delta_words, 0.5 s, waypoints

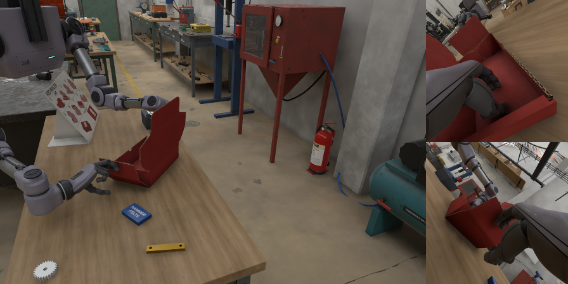R -349 586 852, 70 57 43, 23 -75 62, 66, tips 15 6 124, 24 87 126, 5 88 125, -11 40 66, -27 37 59. L -253 650 1119, 0 100 -1, 33 1 94, 39, tips 19 -20 123, 23 -72 125, 5 -75 125, -11 -40 64, -27 -37 59. Base. Camera 1447, 1 45 89, 100 -1 0

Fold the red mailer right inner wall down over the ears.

R right 23 up 12 away 68 tipaway 5 tipright 2 close 1t500500500i500501500m500499500r500500500l500500500 L left 6 down 16 tipnear 1 tipleft 1 open 3t496500501i500497501m500500500r500500499l500500500
